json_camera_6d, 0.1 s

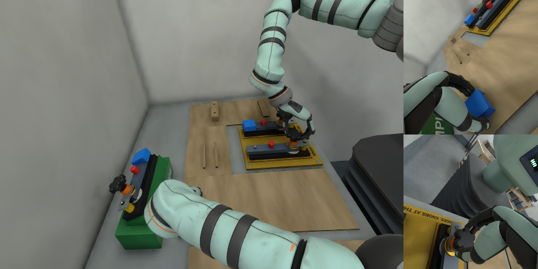R 281 -3 642, 11 79 61, 84 24 -48, 33, tips 12 16 104, 20 61 105, 6 61 105. L -12 199 535, 11 79 60, -4 61 -79, 53, tips 13 -6 105, 20 -72 105, 5 -72 105. Base. Camera 501, -11 -79 -60
{"right": {"position": [0.281, -0.003, 0.642], "rotation": [0.524, -0.566, 0.637, 0.844, 0.244, -0.478], "gripper": 0.033, "thumb": [0.012, 0.016, 0.104], "index": [0.020, 0.061, 0.105], "middle": [0.006, 0.061, 0.105]}, "left": {"position": [-0.012, 0.199, 0.535], "rotation": [0.993, -0.061, -0.097, -0.040, 0.611, -0.790], "gripper": 0.053, "thumb": [0.013, -0.006, 0.105], "index": [0.020, -0.072, 0.105], "middle": [0.005, -0.072, 0.105]}, "base": [0.000, 0.000, 0.000]}

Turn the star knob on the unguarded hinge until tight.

{"right": {"position": [0.280, -0.002, 0.641], "rotation": [0.831, -0.410, 0.375, 0.543, 0.458, -0.703], "gripper": 0.018, "thumb": [0.014, 0.040, 0.097], "index": [0.019, 0.050, 0.102], "middle": [0.005, 0.050, 0.101]}, "left": {"position": [-0.013, 0.199, 0.535], "rotation": [0.993, -0.061, -0.097, -0.040, 0.611, -0.791], "gripper": 0.054, "thumb": [0.012, -0.006, 0.104], "index": [0.020, -0.072, 0.105], "middle": [0.005, -0.072, 0.105]}, "base": [0.000, 0.000, 0.000]}
